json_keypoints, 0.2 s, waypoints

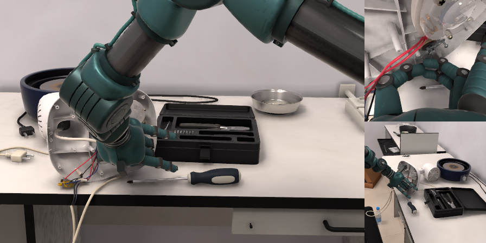R 536 499 41, 74 -13 -66, 0 -98 19, 0, tips 0 -10 128, 35 93 137, 12 5 131, -12 2 130, -35 85 142. Camera -571 403 510, 94 -1 -33, 0 -100 2
{"arm": {"points": [446.8, 514.3, 119.8, 535.7, 508.8, 38.8, 535.7, 489.2, 42.6], "thumb": [0.0, -9.8, 128.4], "index": [34.5, 93.3, 137.0], "middle": [11.5, 5.1, 130.9], "ring": [-11.5, 2.4, 129.8], "little": [-34.5, 84.9, 141.6]}}

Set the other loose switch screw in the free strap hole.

{"arm": {"points": [448.9, 515.0, 119.8, 537.7, 508.8, 38.7, 537.6, 489.2, 42.6], "thumb": [0.0, -7.2, 127.1], "index": [34.5, 91.3, 138.0], "middle": [11.5, 2.8, 129.3], "ring": [-11.5, 0.4, 128.8], "little": [-34.5, 83.0, 142.8]}}
